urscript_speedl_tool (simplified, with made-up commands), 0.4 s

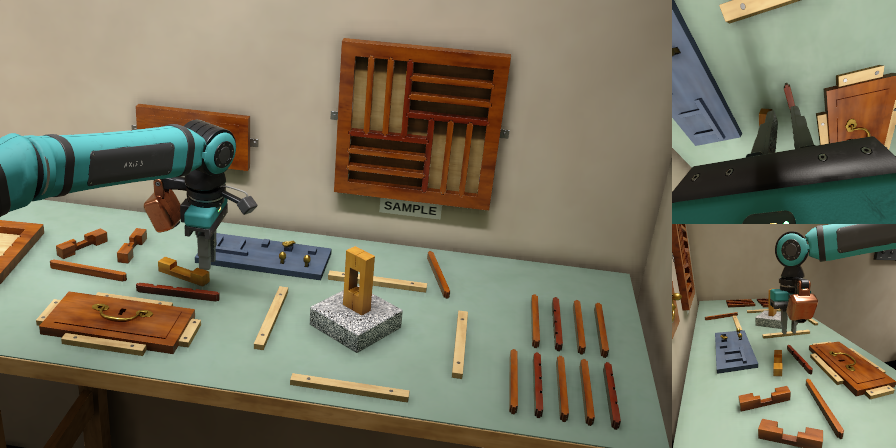R -198 836 1438, -1 100 0, -18 0 -98, 20. Camera 1777, 2 46 89, 100 -5 0

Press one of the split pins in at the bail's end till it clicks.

speedl(in_tool([0.138, -0.171, 0.002, 0.01, 0.00, 0.00]), a=5)
rq_move(201)
